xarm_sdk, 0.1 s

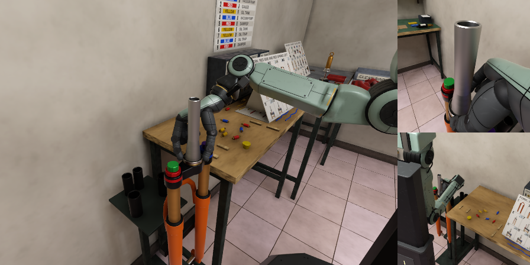R 497 137 308, -21 47 -86, 92 40 0, 29, tips 20 23 149, 19 88 150, 8 54 75, -14 51 67. Base. Camera 300 551 622, 35 -80 -48, -91 -42 3
arm.set_servo_cartesian([496.9, 136.7, 307.8, -179.9, -30.8, 113.5])
arm.set_gripper_position(213)
arm.move_thumb(19.7, 23.0, 148.9)
arm.move_index(19.2, 88.0, 150.1)
arm.move_middle(8.2, 54.0, 75.4)
arm.move_ring(-13.6, 51.4, 66.9)
base.move(0.0, 0.0, 0.0)

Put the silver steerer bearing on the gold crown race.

arm.set_servo_cartesian([496.7, 136.7, 307.9, -179.9, -30.7, 113.5])
arm.set_gripper_position(183)
arm.move_thumb(19.7, 24.0, 148.9)
arm.move_index(19.2, 87.0, 150.1)
arm.move_middle(8.2, 54.1, 75.3)
arm.move_ring(-13.6, 51.4, 66.8)
